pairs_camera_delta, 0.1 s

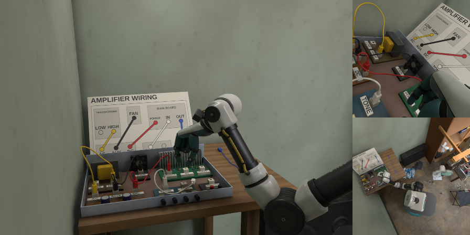R 24 135 925, -17 97 18, -73 -25 64, 12, tips 15 28 124, 16 66 125, 7 43 74, -10 40 64, -21 39 59. Base. Camera 440, -2 -97 -22

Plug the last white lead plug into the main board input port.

position x=+11 y=-4 z=+8 rotation rx=+9.9 ry=-6.7 rz=-9.8 grip=-1 thumb thumb_x=+0 thumb_y=+0 thumb_z=+0 index index_x=+0 index_y=+0 index_z=+0 middle middle_x=+0 middle_y=+0 middle_z=+0 ring ring_x=+0 ring_y=+0 ring_z=+2 little little_x=+0 little_y=+0 little_z=+0 | base forward=+0 left=+0 turn_left=+0.0
